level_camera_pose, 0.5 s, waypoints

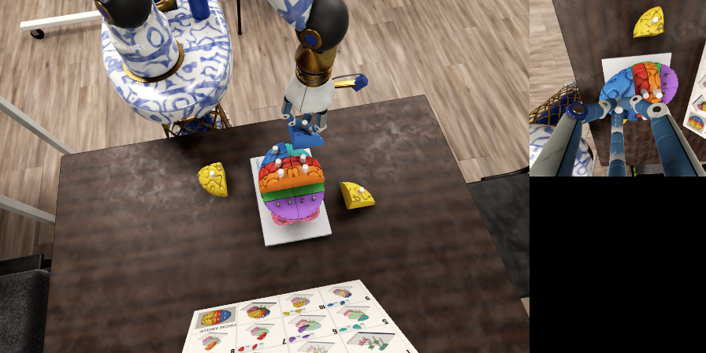R 68 561 358, 0 100 0, -42 0 -91, 7, tips 0 -10 146, 11 6 146, -11 5 145. Base. Camera 1566, -3 92 38, 100 3 0
R517640339500600500458500409007t500500500i500500500m500500500 B500500500

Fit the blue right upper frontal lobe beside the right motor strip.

R517650339501600500458500409000t500514491i481489487m519490488
